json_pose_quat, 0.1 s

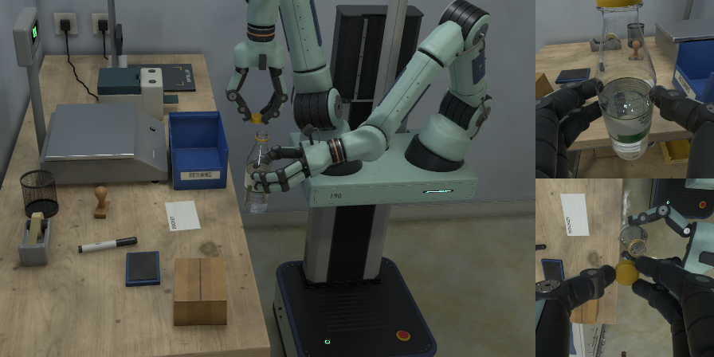R 357 -452 316, 1 -1 -100, 0 100 -1, 20, tips 0 -22 176, 15 21 178, -15 20 178. L 340 -432 146, -5 -95 -31, -100 6 0, 53, tips 0 41 176, 15 -34 178, -15 -35 178. Camera 1678 -685 965, -84 17 -52, 16 98 6
{"right": {"position": [0.357, -0.452, 0.316], "rotation": [0.004, 0.000, 1.000, -0.003], "gripper": 0.020, "thumb": [0.000, -0.022, 0.176], "index": [0.015, 0.021, 0.178], "middle": [-0.015, 0.020, 0.178]}, "left": {"position": [0.340, -0.432, 0.146], "rotation": [0.427, 0.557, -0.588, 0.402], "gripper": 0.053, "thumb": [0.000, 0.041, 0.176], "index": [0.015, -0.034, 0.178], "middle": [-0.015, -0.035, 0.178]}}

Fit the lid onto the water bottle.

{"right": {"position": [0.343, -0.443, 0.314], "rotation": [-0.001, 0.000, 1.000, 0.000], "gripper": 0.005, "thumb": [0.000, 0.000, 0.167], "index": [0.015, 0.004, 0.172], "middle": [-0.015, 0.004, 0.172]}, "left": {"gripper": 0.038, "thumb": [0.000, 0.019, 0.171], "index": [0.015, -0.018, 0.174], "middle": [-0.015, -0.017, 0.174]}}
